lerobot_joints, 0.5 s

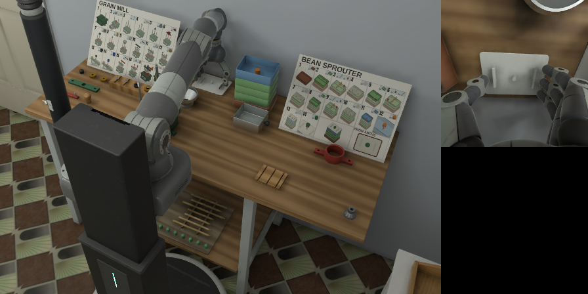R joints -9 77 19 37 -41 79 -95, 794 205 42, 0 3 -100, -5 100 3, 106, tips 0 -66 176, 30 63 178, 0 63 178, -30 64 178. Torso joints 817. Base. Camera -669 -621 1282, 63 33 -70, 48 -87 2
{"j1.pos": -8.8, "j2.pos": 77.3, "j3.pos": 19.5, "j4.pos": 37.4, "j5.pos": -41.4, "j6.pos": 79.1, "j7.pos": -94.5, "grip.pos": 69, "thumb_x.pos": 0.0, "thumb_y.pos": -65.6, "thumb_z.pos": 175.9, "index_x.pos": 30.3, "index_y.pos": 63.4, "index_z.pos": 178.1, "middle_x.pos": 0.0, "middle_y.pos": 63.4, "middle_z.pos": 178.4, "ring_x.pos": -30.3, "ring_y.pos": 63.6, "ring_z.pos": 177.9, "t1.pos": 817.2, "forward.pos": 0.0, "left.pos": 0.0, "turn_left.pos": 0.0}

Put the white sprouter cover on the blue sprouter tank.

{"j1.pos": -9.0, "j2.pos": 78.9, "j3.pos": 19.4, "j4.pos": 36.3, "j5.pos": -41.2, "j6.pos": 78.4, "j7.pos": -94.4, "grip.pos": 70, "thumb_x.pos": 0.0, "thumb_y.pos": -66.0, "thumb_z.pos": 175.9, "index_x.pos": 30.3, "index_y.pos": 63.5, "index_z.pos": 178.0, "middle_x.pos": 0.0, "middle_y.pos": 63.5, "middle_z.pos": 178.5, "ring_x.pos": -30.3, "ring_y.pos": 63.7, "ring_z.pos": 177.8, "t1.pos": 817.2, "forward.pos": 0.0, "left.pos": 0.0, "turn_left.pos": 0.0}
